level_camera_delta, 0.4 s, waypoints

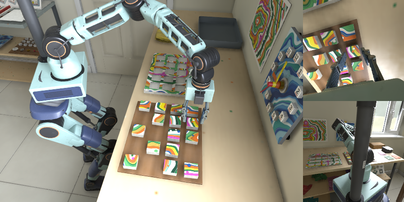R 169 654 561, 0 100 0, 99 0 -16, 58. Camera 712, 0 70 71, 100 1 0

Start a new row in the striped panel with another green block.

R499515500500499500500
